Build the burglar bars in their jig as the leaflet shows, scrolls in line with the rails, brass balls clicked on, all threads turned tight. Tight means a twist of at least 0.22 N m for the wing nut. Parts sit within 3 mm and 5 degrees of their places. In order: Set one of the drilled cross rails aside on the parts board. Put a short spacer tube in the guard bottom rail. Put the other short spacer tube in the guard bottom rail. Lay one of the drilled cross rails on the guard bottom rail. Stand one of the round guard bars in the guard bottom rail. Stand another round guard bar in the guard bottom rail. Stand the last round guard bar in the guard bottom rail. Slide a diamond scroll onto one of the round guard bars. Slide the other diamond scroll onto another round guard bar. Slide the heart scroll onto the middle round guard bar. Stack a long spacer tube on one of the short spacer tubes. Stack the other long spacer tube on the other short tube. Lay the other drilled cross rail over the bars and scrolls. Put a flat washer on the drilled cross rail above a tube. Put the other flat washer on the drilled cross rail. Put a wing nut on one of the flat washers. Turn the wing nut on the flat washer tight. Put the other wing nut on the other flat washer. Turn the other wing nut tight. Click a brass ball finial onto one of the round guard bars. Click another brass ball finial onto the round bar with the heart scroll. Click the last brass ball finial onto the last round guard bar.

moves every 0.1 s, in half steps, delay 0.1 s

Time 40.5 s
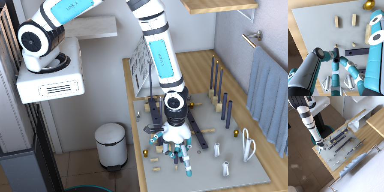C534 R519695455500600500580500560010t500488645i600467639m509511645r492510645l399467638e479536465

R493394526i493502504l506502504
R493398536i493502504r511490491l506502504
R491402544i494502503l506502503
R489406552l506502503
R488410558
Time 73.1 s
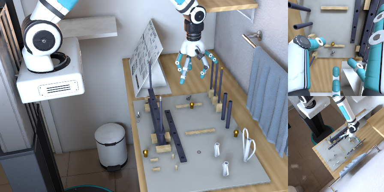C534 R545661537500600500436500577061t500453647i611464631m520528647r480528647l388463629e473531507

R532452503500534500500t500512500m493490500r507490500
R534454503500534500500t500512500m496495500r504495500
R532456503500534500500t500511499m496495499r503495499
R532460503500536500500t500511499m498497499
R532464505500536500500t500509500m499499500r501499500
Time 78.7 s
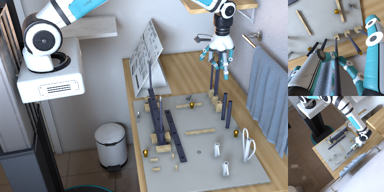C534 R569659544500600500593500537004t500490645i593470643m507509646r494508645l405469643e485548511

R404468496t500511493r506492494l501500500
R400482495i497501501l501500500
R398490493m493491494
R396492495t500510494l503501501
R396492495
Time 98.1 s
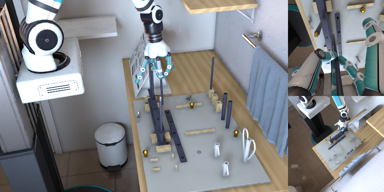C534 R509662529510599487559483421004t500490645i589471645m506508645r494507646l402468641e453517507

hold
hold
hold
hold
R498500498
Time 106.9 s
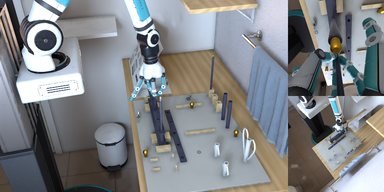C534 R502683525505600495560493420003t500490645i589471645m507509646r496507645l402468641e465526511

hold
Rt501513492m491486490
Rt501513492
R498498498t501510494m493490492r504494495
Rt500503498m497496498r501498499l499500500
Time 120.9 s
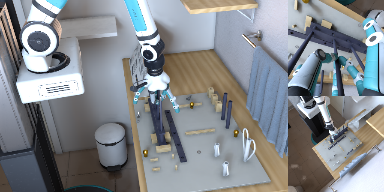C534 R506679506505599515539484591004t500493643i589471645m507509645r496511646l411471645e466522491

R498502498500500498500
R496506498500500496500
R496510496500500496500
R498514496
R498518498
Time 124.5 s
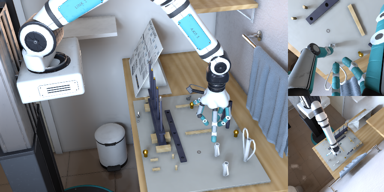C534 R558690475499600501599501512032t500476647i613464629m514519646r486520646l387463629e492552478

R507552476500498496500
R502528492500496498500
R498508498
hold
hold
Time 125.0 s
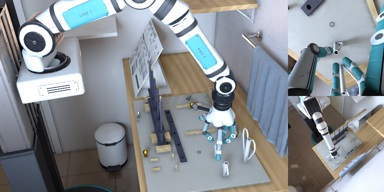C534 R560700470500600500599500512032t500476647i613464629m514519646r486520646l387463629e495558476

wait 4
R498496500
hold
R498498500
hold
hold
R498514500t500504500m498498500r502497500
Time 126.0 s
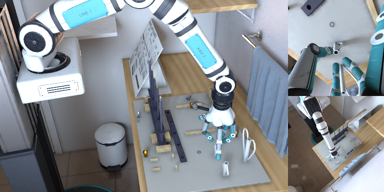C534 R560699471500600500599500512032t500476647i613464629m514519646r486520646l387463629e495558476

R498530500500498500500t500507500m496495500r504495500
R498532500t500510500m494492500r506492500
R498524500t500505500m497496500r503496500
R498514500t500505500m497496500r503495500
Rt500504498i499500500m498497498r502497498
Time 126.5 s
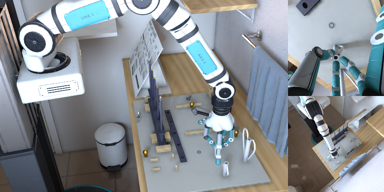C534 R560706471499600500599501513016t500485647i613464629m510513647r490514647l387463629e497564476

Rt500511494i497500502m494492495r506492495l502501502
Rt500514492i494501505m493490493r507490493l506502505
Rt500512493i494502505m494492494l507503506
Ri494502505m494492495l506502505
Rt500510494i494502505l506502505
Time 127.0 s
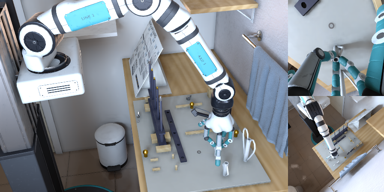C534 R560707471500600500599500513011t500488645i607465634m508511645r491512646l393465634e497564476

Ri494502505l506502505
R498492498i494502504l506502504
R498472498i494502504l505502504
R498448500i494502504
R494424502i493502504m493493495l504501502
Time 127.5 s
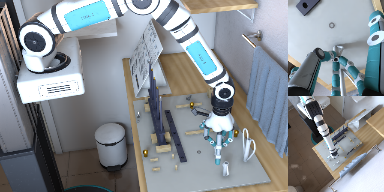C534 R560703470500600500599500513011t500488645i599468640m508511646r491512646l400468640e495559476

R488408504t500511493m492492494r508490493l501500500
R472406515t500513492m492491493r508489492
R453412527500500500500i497501502m491490492r509488491l502501501
R435428538i497501502l505502503
R423442546t500514491i497501501
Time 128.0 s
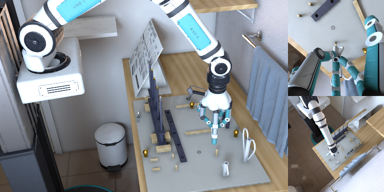C534 R553679475501600500599499513011t500488645i592470644m508511645r491512646l403469641e483538480

R419448550i499500500m491490492r510487491l504501502
R419448552
R419446550t500515491i499500500l502500501
R421444550
R423440548l502501501
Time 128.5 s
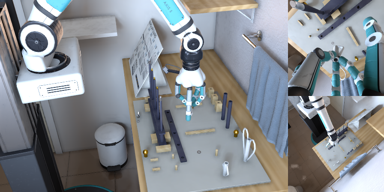C534 R531665489501600500599499513011t500488645i590470645m508511645r491512646l408470644e465520487

R425436546
R429434546
R433434544t500514491m491490493r510488491
R445444535
R459458525
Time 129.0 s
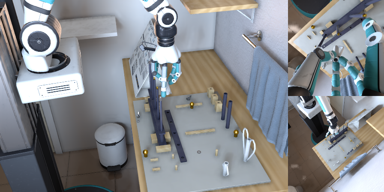C534 R511648502501600500599499513011t500488645i589471645m508511645r492512646l410471645e442509489

R478476513t500513492m491491493r509488491l501500500
hold
hold
hold
hold
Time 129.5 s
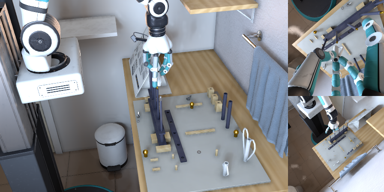C534 R507644505500600500599500513011t500488645i589471645m508511646r491512646l411471645e438507489

hold
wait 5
R492500502504504502500t500512493m491492493r509489492
R486500506506506502500
R488502506504504502500
R492506502
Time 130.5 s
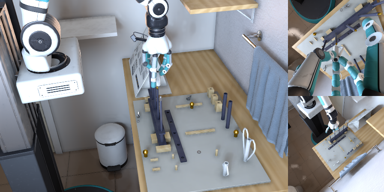C534 R506644506499600503600501510011t500488646i589471645m507511645r491512646l411471645e438507489

R496510498
R498510498
R498510498m492492494
R498512498
R500514498
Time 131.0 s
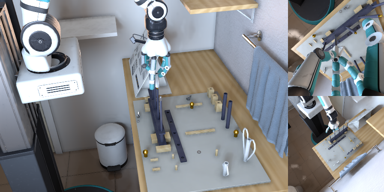C534 R505647506499600503600501510011t500488646i589471645m507511646r491512646l411471645e440508490

R500514498
hold
hold
hold
hold
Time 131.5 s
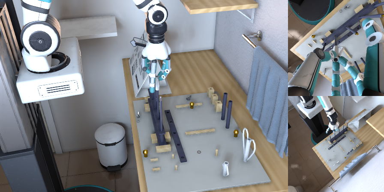C534 R505649506499600503600501510011t500488646i589471645m508511646r491512646l411471645e442509490

hold
R498526498
R498556498
R498574498
R500580498
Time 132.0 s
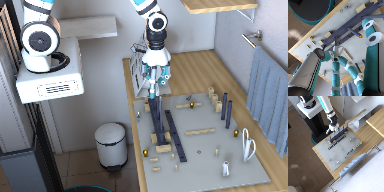C534 R505660506498600503600501510011t500488646i589471645m508511646r491512646l411471645e451513492

R500582498
R498580498
R496568498
R498554498
R498536498
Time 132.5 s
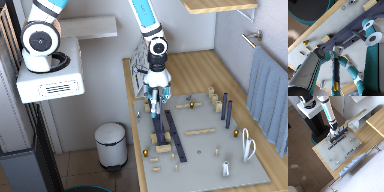C534 R505681506498600503600501510011t500488646i589471645m508511646r491512646l411471645e468524496

R498522498
R498508498
hold
R498498498t499511493
hold
Rt499509495m494494495r507492494
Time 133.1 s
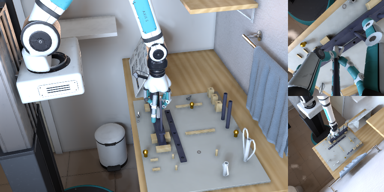C534 R505684506499600503600501510011t500488646i589471645m508511646r491512646l411471645e471526496

Rt500503498m498498498r502497498
R498500498t500499500m500501500r500501500
hold
R500498498m500501500r500501500
Rt500499500m500501500r500501500
R498494498t500496500i504499498m502503500r498502500l496499498
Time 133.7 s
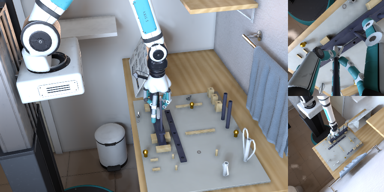C534 R505684506499600503600501510014t500486646i589471645m508512646r491513646l411471645e471526496

R498470498t500492500i514496492m505506500r495506500l487496493
R498438496t500491500i516495491l487496492
R502412486i513496492m504505501l487496492
R509402472t500497501i511497492l488496491
R521404455500502500500i509497493l489496492
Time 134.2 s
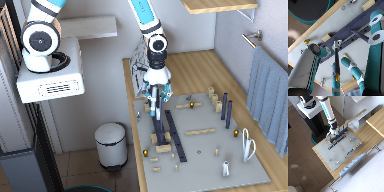C534 R506669505499600503600501510030t500477646i604466636m513518646r486519646l397467637e457516492

R535414443i507498494
R554432437m501500500l496499496
R570448438i502499498
R585472446
R595494456l499499499
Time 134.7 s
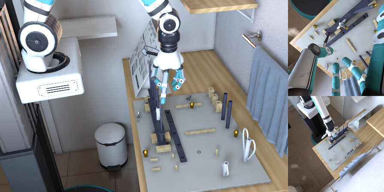C534 R520650489499600503600501509031t500476647i612464630m514519646r486519646l389464630e453513484

R601514465
R599530471
R593544472
R585554470500498498500
R575564462
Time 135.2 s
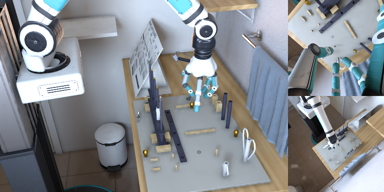C534 R547658480498600503600502509031t500476647i613463629m514519646r486519646l388463629e475529481

R567570452
R552574441498500496500
R538574433
R524572425498498498500
R512570420498498498500
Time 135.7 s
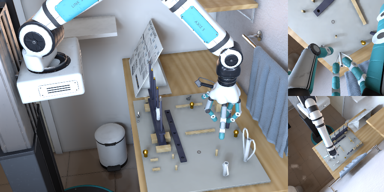C534 R563678465499600503599501510031t500476647i613463629m514519646r486519646l388463629e489548472

R502572418
R496572424498498496500
R495566446
R493554470496498498500
R496530488
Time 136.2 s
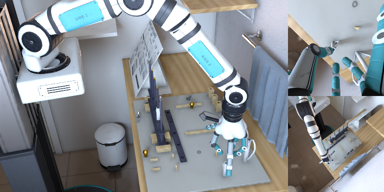C534 R563699446500600501599500512031t500476647i613463629m514519646r486519646l388463629e494563463

hold
hold
hold
hold
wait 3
R498498502
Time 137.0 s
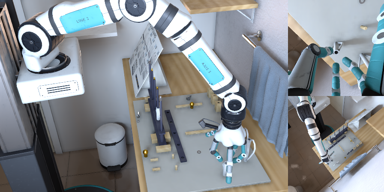C534 R563700445500600500599500512031t500476647i613463629m514519646r486519646l388463629e494563463

hold
hold
hold
R498512500t500504500m498497500r502498500
R496528500t500505500m496495500r504495500
R496532500t500506500m494492500r506492500
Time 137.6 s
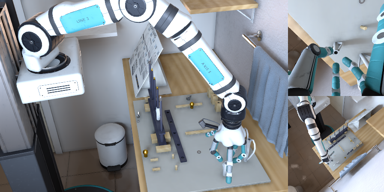C534 R563702446500600500599500512029t500478647i613463629m514518647r487519646l388463629e495566463

R498524500t500506500m497496500r503496500
R498512502t500505500m497496500r503496500
Rt500505498m498497498r502497498
Rt500512493i496502504m493490494r507490494l504502504
Rt500502499i500501500m499499499r501499499l500501500
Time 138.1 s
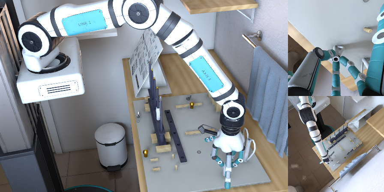C534 R563707446500600500599500512014t500486646i613463629m509512646r491512646l388463629e496568463

Rt500507496i498501502m496495497r504495497l502501502
Rt500514492i496501504m492491493r507490493l506502505
Rt500519488i494502505m489487490r510486490l506502505
Rt500517489i494502505l506502505
R498492500t500516490i494502505l506502505
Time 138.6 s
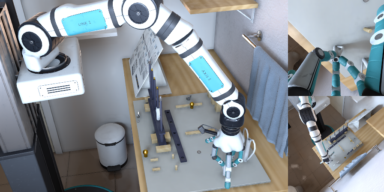C534 R563707446500600500599500512010t500488645i607465634m508510645r492512646l394466635e496568463

R498474500i494502505m490488491l506502504
R498450500i494502504l506502504
R494424504t500515491m490489492l506502504
R490408510l507502504
R481404527i495501503r510487491l507502504
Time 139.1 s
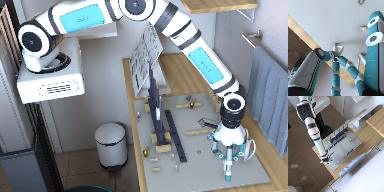C534 R563694446501600500599499512010t500488645i599468640m508510646r491512646l402468640e492556464

R471410545t500515491i494502504
R460424561t500514491m491490492r510488491l505502502
R454438571t500514492m491491493r509488492l504501502
R450448577t500513492i499500500r509489492
R446454581
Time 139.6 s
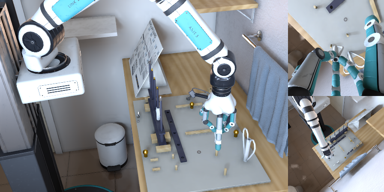C534 R553673461501600500599499512010t500488646i593470644m508510646r491512646l410471645e481536474

R444460583m492492493
R444466583t500512493i498501501m492492494
R446468585
R444470585
R444470583i498501501r508490493
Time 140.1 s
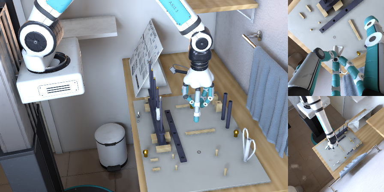C534 R538663485501600500599499512011t500488646i592470644m508511646r492512646l411471645e469523485

R444470583
R444470585t500511493
R444470585i499500500m492492494
R444470583
R444470583
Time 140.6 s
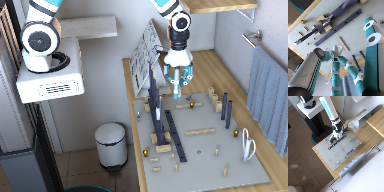C534 R523656509501600499599499512011t500488646i590471645m508511646r492512646l411471645e456515495

R444468583t500512493m491492493r509489492
R446468581
R446466581
R448464579
R456470565
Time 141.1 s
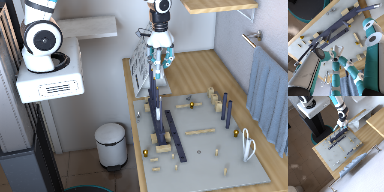C534 R506646535501600499599499512011t500488646i590471645m508511646r491512646l411471645e443511500

R467478547
R483488522
hold
hold
hold
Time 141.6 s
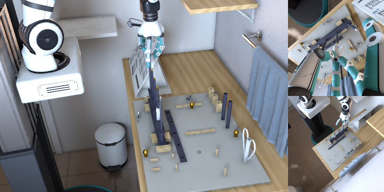C534 R502643542500600500599500512011t500488646i590471645m508511646r491512646l411471645e440510501

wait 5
R500498496
Rm491492493r510488491
R498498496
R498498496
hold
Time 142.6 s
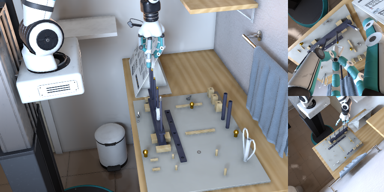C534 R502644541500600500599500512011t500488646i590471645m508511646r492512646l411471645e441510501

R498498498500502500500
R494498506500508500500t499512493
R490500514498512498500t499512493
R490504512498508498500
R494508506500504498500
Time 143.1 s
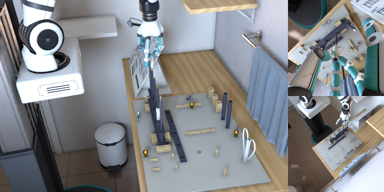C534 R501644544501600499600499506011t500488646i590471645m508511646r492512646l411471645e441510503

R498508500
R498508498
R498512496
R498514496
R498514498
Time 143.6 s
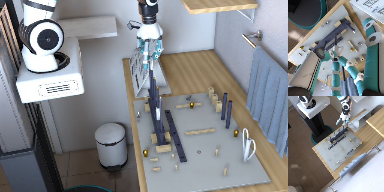C534 R501648544501600499600499505011t500488646i590471645m508511646r492512646l411471645e442511504

R498514498
hold
hold
hold
hold
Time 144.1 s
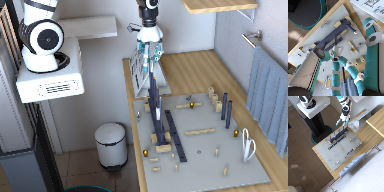C534 R501650544501600499600499505011t500488646i590471645m508511646r492512646l411471645e444512505

hold
R498526498
R498554498
R498572498
R500578498
R498582496
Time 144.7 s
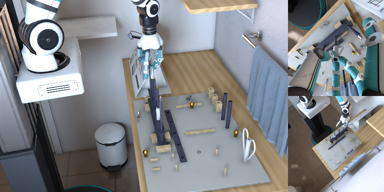C534 R501663544501600499600499505011t500488646i590471645m508511646r492512646l411471645e453518512

R498580496
R498566496
R498550498
R498534498
R498522498
